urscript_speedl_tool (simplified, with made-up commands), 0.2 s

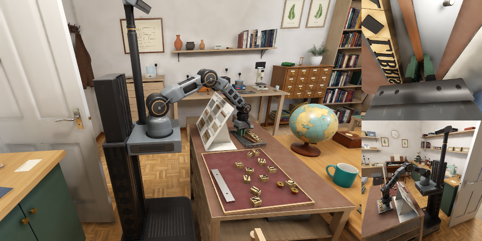R 396 548 1070, 0 100 0, -91 0 -41, 13. Base. Camera 574, -1 38 93, 100 3 0

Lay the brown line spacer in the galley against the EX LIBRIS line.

speedl(in_tool([0.000, 0.001, 0.000, 0.00, 0.00, 0.00]), a=5)
rq_move(179)
set_base([0.000, 0.000, 0.00])
